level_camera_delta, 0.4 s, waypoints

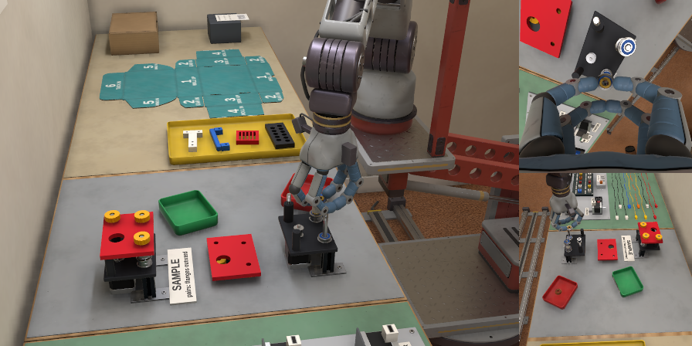R 112 573 891, 0 100 1, 80 -1 60, 18, tips 18 -17 131, 18 17 130, -18 6 130, -18 -6 130. Camera 1502, 0 50 87, 100 0 0

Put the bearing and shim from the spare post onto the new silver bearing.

R514509491500472499485t500503498i500495498m500495497r500505497
